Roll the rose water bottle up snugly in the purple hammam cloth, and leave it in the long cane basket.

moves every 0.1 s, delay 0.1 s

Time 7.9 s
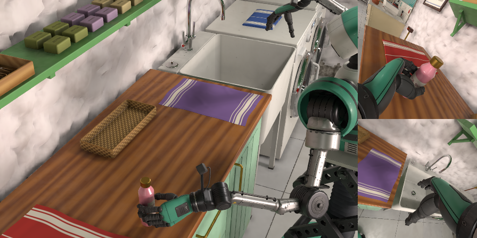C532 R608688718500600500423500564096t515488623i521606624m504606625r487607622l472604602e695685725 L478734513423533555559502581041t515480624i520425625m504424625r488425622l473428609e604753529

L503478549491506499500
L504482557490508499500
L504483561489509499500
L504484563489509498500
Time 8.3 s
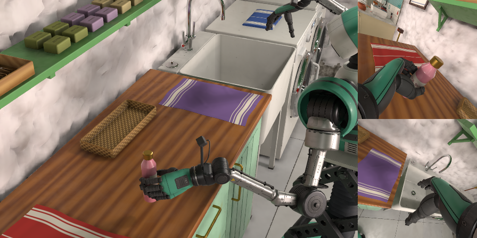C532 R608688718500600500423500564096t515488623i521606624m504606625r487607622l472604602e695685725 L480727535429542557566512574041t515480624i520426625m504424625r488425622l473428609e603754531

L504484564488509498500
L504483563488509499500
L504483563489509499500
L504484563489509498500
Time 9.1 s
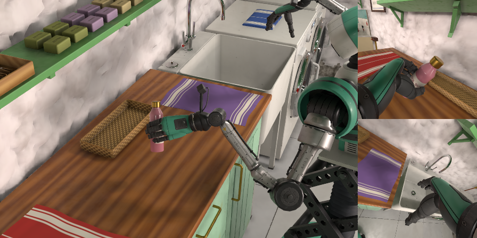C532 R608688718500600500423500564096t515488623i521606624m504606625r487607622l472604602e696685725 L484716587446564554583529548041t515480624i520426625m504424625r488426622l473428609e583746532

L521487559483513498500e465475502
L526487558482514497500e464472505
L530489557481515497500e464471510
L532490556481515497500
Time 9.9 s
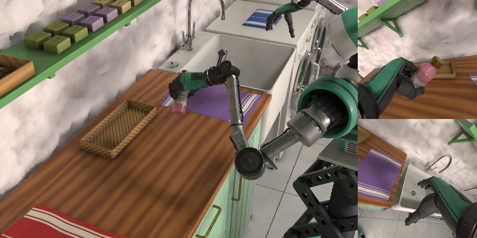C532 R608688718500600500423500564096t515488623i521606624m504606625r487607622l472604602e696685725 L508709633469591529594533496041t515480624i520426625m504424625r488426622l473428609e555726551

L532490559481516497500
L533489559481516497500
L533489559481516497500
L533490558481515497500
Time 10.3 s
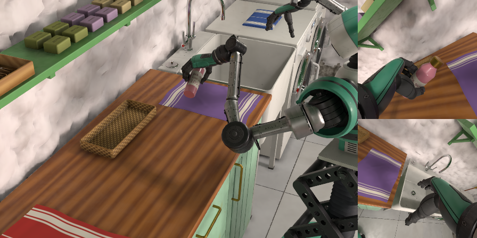C532 R608688718500600500423500564096t515488623i521606624m504606625r487607622l472604602e696685725 L521706656477597508591524467041t515480624i520426625m504424625r488426622l473428609e550718577

L533491558481515497500
L533492557482515497500
L531494554483514497500
L527497546486512498500e515468539
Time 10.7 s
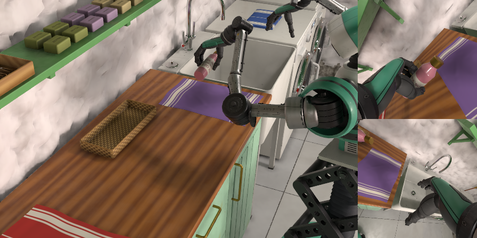C532 R608688718500600500423500564096t515488623i521606624m504606625r487607622l472604602e696685725 L534704679481597486583508445041t515480624i520426625m504424625r488426622l473428609e555706602

L521500536489510498500e511469526
L512503522494506499500e505478512
L506505511497503499500e503490506
L502503504e500497500
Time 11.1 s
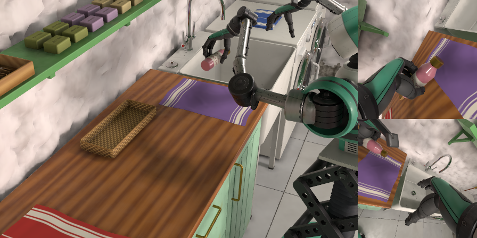C532 R608688718500600500423500564096t515488623i521606624m504606625r487607622l472604602e696685725 L540705689480595475578500437041t516480624i521426625m504424625r488426622l473428609e558696609

L501500501
hold
hold
hold
hold
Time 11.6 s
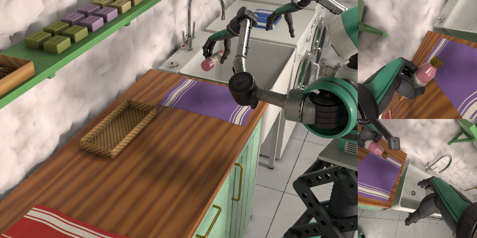C532 R608688718500600500423500564096t515488623i521606624m504606625r487607622l472604602e695685725 L540705689480595476577500437041t516480624i521426625m504424625r488426622l473428609e558696609

B501497502
B502487509
B505474519
B507461528
B510451535
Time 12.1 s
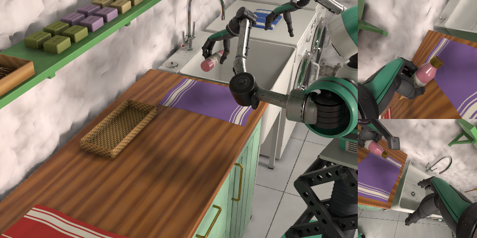C532 R606687721500600501421500561096t515488623i521606624m504606625r487607622l472604602e694685734 L540705690482595476580500440041t516480624i521426625m504424625r488426622l473428609e562696613

B512444540
B513441543
B512442542
B511447538
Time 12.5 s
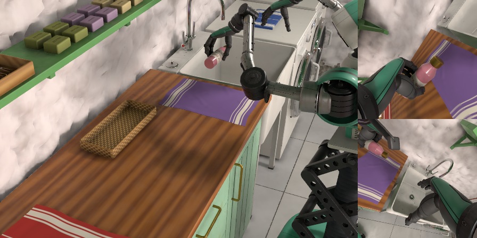C532 R605688736500600500414500552096t515488623i521606624m504606625r487607622l472604602e689685758 L542705698484595473586500449041t516480624i521426625m504424625r488426622l473428609e572696622

R500499498 B509456532
B506467524
B503481514
hold
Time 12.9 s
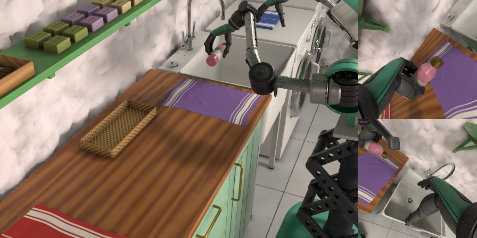C532 R602688747500600500410500544096t515488623i521606624m504606625r487607622l472604602e685685773 L542706703486595472590500456041t516480624i521426625m504424625r488426622l473428609e578696628

hold
hold
hold
Lt502471492i501517497m499508499r500505499
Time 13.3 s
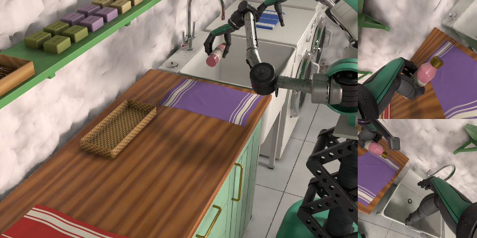C532 R601688745500600500410500544096t515488623i521606624m504606625r487607622l472604602e685685773 L542705702487595472590500457041t516480624i521426625m504424625r488426622l473428609e578696628

hold
hold
hold
L500499499t500473492i499516496
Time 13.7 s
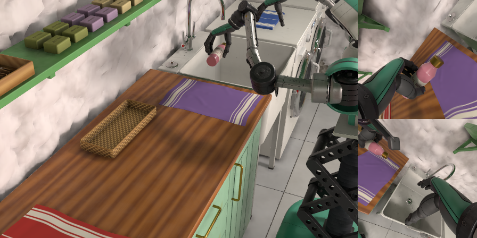C532 R601688746500600500410500544096t515488623i521606624m504606625r487607622l472604602e685685773 L542705703487595472590500456041t517480624i522425626m503425625r488426622l473428609e578696629

R500504500e498505500 L500503500e500507503
R500510501e496513501 L500510501t500474493m500507498r500504499e500517505
R499518501e494521502 L500518501e498527507
R499523501500500499500e493526503 L499522501500500499500e497533507
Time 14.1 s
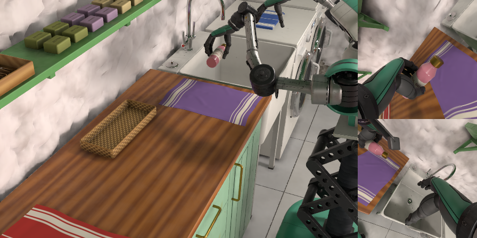C532 R601691746500600500410500544096t515488623i521606624m504606625r487607622l472604602e684690773 L542708702487595472590500456041t516481624i522426625m503425625r487426621l473428609e578702630

R499528500e494530504 L499528500499500499500e496538507
R499528500e494530504 L499528500e495536506
R500525500e494529504 L500524500e493530503
R501522500e493527504 L501521500e490522500
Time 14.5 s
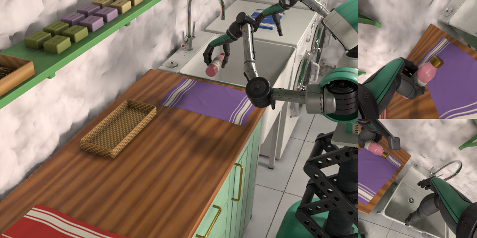C532 R600702746501600500410501544096t515488623i521606624m504606625r487607622l472604602e681702775 L541720703488595472590499456041t516481624i522426625m503425625r487426621l473428609e576717632

R501521500e493527504 L501519500e488516497
R500522500e493527504 L500521500t499473492m501507498e487513495
R500520499e492525504 L500518500e487511495
R500520499e492525504 L500519500e487512495
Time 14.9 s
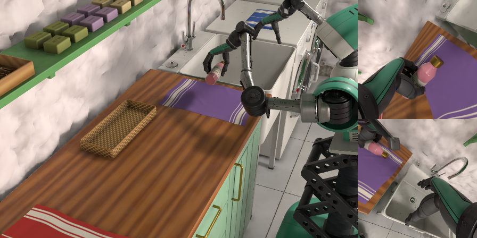C532 R600712746501600500410500544096t515488623i521606624m504606625r487607622l472604602e679713776 L541730703487595471590499456041t516481624i522426625m504425625r487426621l473428609e571723630

R501521500499500499500e491527504 L501519500e487512496
R501522500e491528504 L501520500t500471492i499516496e487512495
R501522500500500500500e491528504 L501519500e487512495
R501521499e490528505 L501519499e488513496
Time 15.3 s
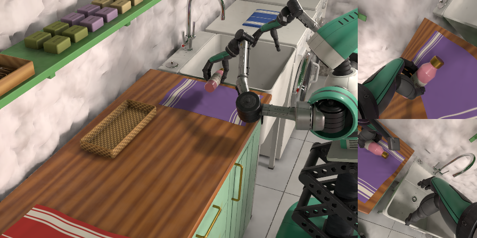C532 R600721746501600499410501544096t515488623i521606624m504606625r487607622l472604602e675724778 L541739703487595472590499456041t516481624i521426625m504425625r487426621l473428609e565729628

R501519499e489527504 L501518499e488512497
R501517499e488526504 L501516499e489511498
R502513499e487523504 L501511499500500501500e490510499
R503507498500500501500e488518503 L502504499e492507500
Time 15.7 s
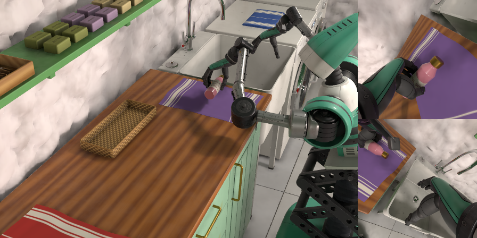C532 R600728746501600500410501544096t515488623i521606624m504606625r487607622l472604602e671735780 L541747702488595471590499456041t516481624i521426625m504425625r487426621l473428609e561734627

R503501498 L503498499501500501500e496501500
hold
hold
hold
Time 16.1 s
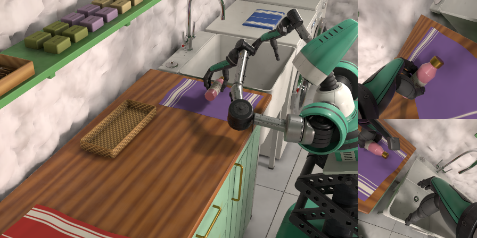C532 R601729746499600500410500544096t515488623i521606624m504606625r487607622l472604602e669737780 L542746702486595473590501456041t516481624i521426625m504425625r487426621l473428609e560734627

hold
L499505501
L499510502500502500500e499500496
L499517503500503500500e498498492
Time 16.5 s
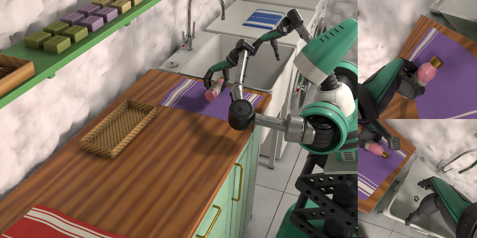C532 R601729746500600500410500544096t515488623i521606624m504606625r487607622l472604602e669737780 L542748703486595472590500456041t516481624i521426625m504425625r487426621l473428609e560734626

L498520503500504500500e498497490
L499521503500503499500e498498490
L499517502500502500500e499495492
L500512502500501500500e500494495
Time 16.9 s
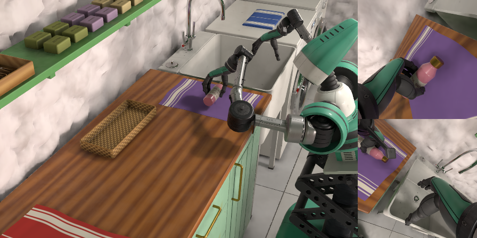C532 R601729746500600500410500544096t515488623i521606624m504606625r487607622l472604602e669737780 L541756704486595473588499452041t516481624i521426625m504425625r487426621l473428609e559733623

L500506501e500494496
Le500497498
hold
hold
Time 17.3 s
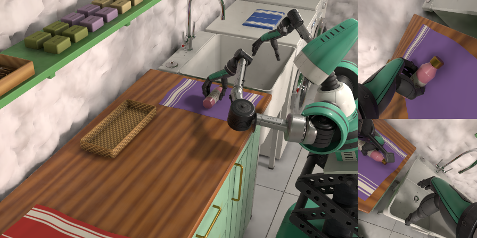C532 R601729746500600500410500544096t515488623i521606624m504606625r487607622l472604602e669737780 L541758704485595473587500451041t515481624i521426625m504425625r487426621l473428609e559731622

hold
L501505499
L501507499
hold
